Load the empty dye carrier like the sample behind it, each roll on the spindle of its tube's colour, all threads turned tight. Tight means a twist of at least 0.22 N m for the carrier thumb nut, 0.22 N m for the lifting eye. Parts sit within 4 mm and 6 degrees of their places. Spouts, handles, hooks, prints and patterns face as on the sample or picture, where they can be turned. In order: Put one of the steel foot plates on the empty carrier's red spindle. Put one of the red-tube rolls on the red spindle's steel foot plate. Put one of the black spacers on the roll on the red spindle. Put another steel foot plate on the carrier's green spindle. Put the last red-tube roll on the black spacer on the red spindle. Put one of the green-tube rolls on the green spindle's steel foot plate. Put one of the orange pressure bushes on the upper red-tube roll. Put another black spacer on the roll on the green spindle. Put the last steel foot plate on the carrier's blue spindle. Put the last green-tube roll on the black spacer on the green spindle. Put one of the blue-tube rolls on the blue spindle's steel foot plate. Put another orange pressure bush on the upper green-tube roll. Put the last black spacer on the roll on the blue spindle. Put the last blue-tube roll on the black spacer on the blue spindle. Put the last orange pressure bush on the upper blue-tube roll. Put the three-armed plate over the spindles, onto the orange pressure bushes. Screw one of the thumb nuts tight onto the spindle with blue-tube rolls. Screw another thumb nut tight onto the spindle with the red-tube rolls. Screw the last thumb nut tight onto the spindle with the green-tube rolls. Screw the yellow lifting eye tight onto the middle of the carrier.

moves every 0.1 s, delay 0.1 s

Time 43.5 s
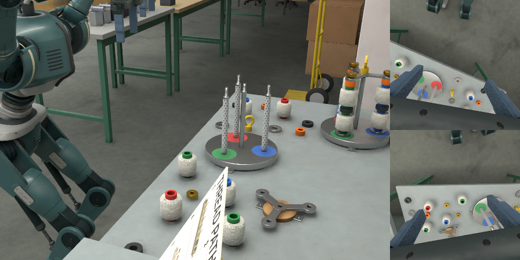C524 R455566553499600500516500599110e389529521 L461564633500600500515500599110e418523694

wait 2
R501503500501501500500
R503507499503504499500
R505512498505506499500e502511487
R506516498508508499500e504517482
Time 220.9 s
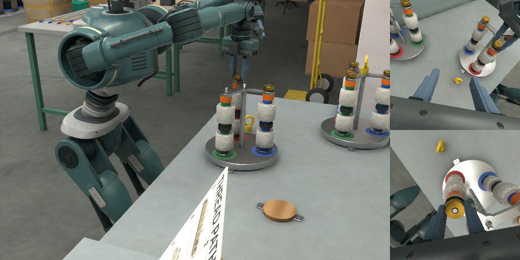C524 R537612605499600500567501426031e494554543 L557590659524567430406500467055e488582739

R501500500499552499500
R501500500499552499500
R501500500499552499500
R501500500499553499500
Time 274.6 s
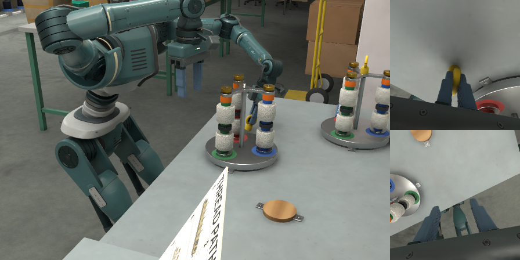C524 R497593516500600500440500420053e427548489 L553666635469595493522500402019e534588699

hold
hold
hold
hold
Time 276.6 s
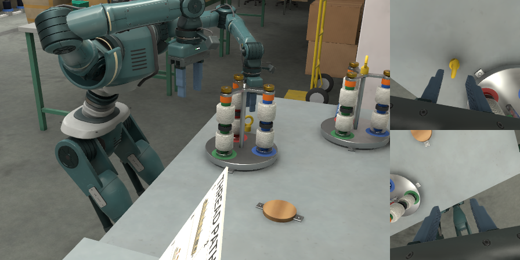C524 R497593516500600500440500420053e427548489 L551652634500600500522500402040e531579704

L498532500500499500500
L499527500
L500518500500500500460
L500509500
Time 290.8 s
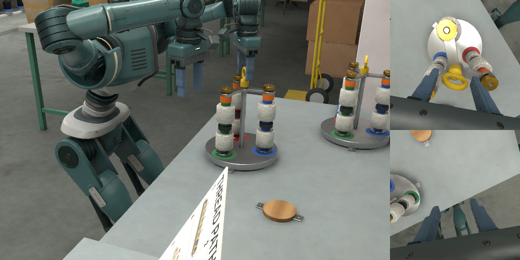C524 R497593516500600500440500420053e427548489 L540604585500600500454500589057e537558659

L500500500500448500500
L500500500500448500500
L500500500500448500500
L500500500500448500500
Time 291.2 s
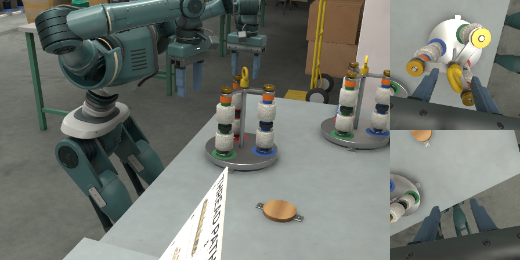C524 R497593516500600500440500420053e427548489 L540604585500600500405500531057e536556660

L500500500500448499500e495487501
L500500500500448499500
L499499500500449500500
L500500500500448500500
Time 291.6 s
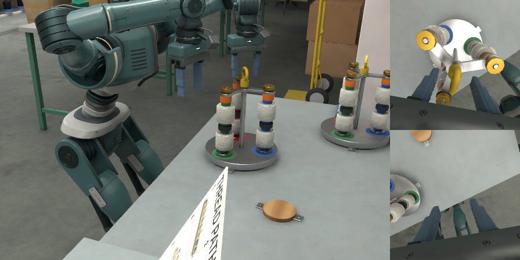C524 R497593516500600500440500420053e427548489 L540604585501600500411501455057e534551660

L500500500500448500500
L500500500500448500500
L500500500500448500500
L500500500500448500500e493487500
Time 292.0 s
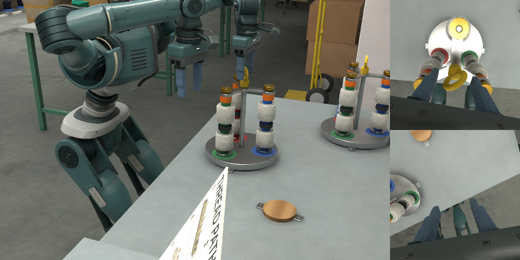C524 R497593516500600500440500420053e427548489 L540604585500600500470500405057e532547660

L500500500500448500500
L500500500500449499500
L500500500500448499500
L500500500500448500500
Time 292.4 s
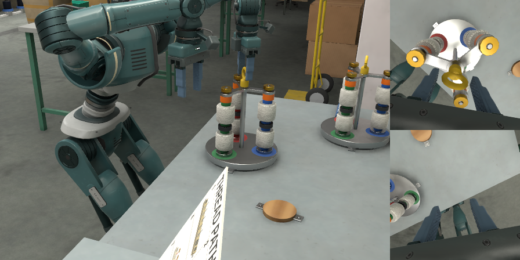C524 R497593516500600500440500420053e427548489 L540604585501600500545500411057e529542659

L500499500500448500500
L500500500500449500460
L500500500500456500460
L500500500499468500460
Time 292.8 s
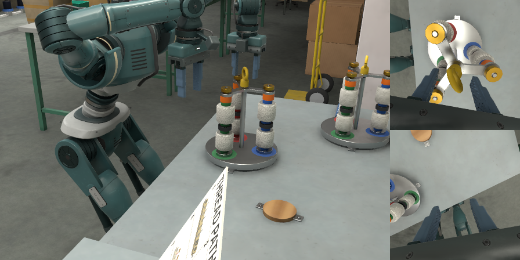C524 R497593516500600500440500420053e427548489 L540604585500600501594500467049e526537658

L500500500500494500460
L500500500500520500465e501502501
L500500500500539500500
L500500500500549500500
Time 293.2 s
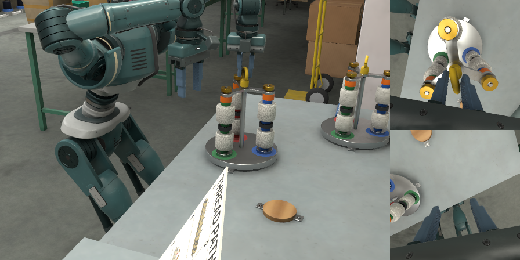C524 R497593516500600500440500420053e427548489 L540604585500600500593500464014e526538658

L500500500500552500500
L500500500500552500500
L500500500500552500500
L500500500500552500500
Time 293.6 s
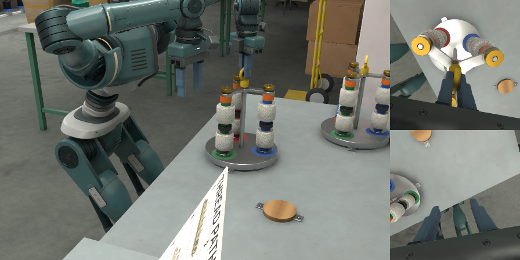C524 R497593516500600500440500420053e427548489 L540604585500600500541500409009e530544659

L500500500500552500500
L500500500500552500500
L500500500500552500500e504508500
L500500500500552500500
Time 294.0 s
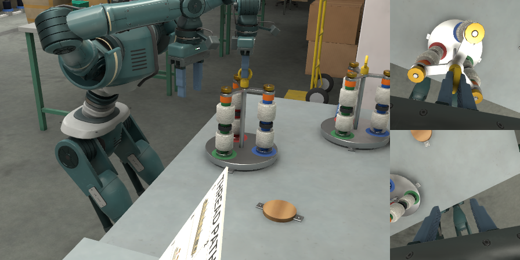C524 R497593516500600500440500420053e427548489 L540604585501600500465500406009e533548660

L500500500500552500500
L500500500500552500500
L500500500501552500500
L500500500501551500500
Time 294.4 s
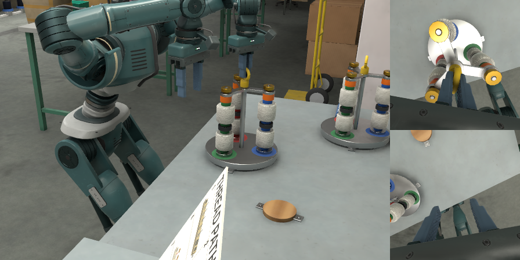C524 R498593516500600500440500420053e427548489 L540604585501600500413501450009e535552660

L500500499500552501500e503507499
L499500499500553501500
L499500499500553500500
L499500499500552500500
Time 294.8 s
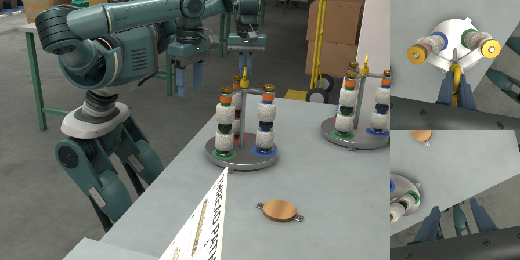C524 R498593516500600500440500420053e428548489 L540604585500600500406500535009e537557660

L499500500500552500500
L499500500500552500500
L499500500501553500500
L499500500501553500500e501504498
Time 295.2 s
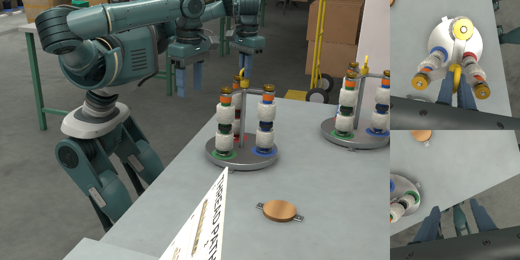C524 R498593516500600500440500420053e427548489 L540604585501600500458501591009e538561659

L499500500500552500500
L499500500500551500500
L499500500500552500500
L499500500501553500500
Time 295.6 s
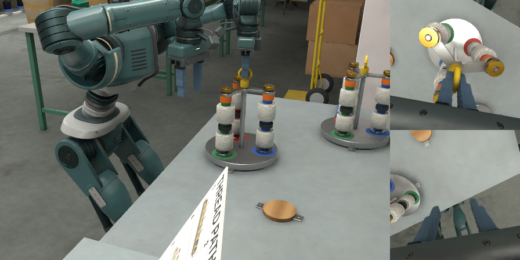C524 R498593516500600500440500420053e427548489 L540604585501600500535500594009e538563659

L499500500501552500500
L499500500501551500500
L499500500500544501500e501503500
L499500500500535501500
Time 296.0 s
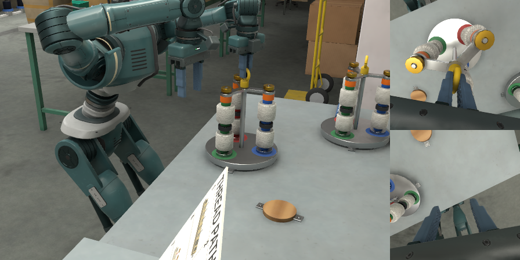C524 R498593516500600500440500420053e427548489 L540604585501600500590499544009e539566658

L499500501500520500500
hold
hold
hold
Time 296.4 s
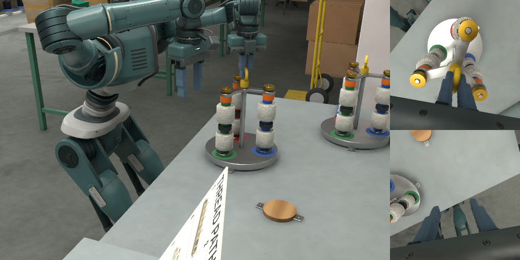C524 R498593515500600500440500420053e427548489 L540604585500600500598500520009e539566658

L499500500501486500540
L499500500500471500540
L499500500500459500540
L501500501500451500539
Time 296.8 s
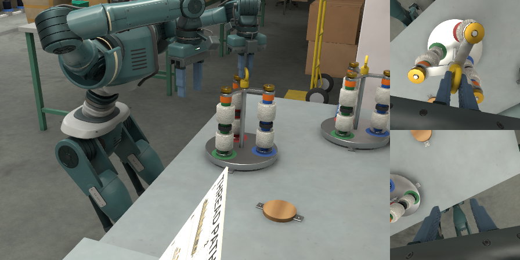C524 R497593516500600500440500420053e427548489 L540604585500600500589500547022e539565658

L501500500500448500500e498492502
L500500500500448500500
L500500500500448500500
L500500500500448500500
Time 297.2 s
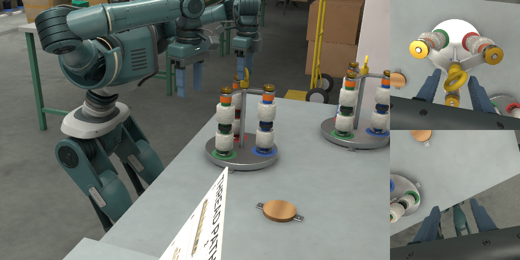C524 R497593516500600500440500420053e427548489 L540604585500600500531500595057e538562659

L500500500500448500500
L500500500500448499500
L500500500500448499500e497490502
L500500500499449500500
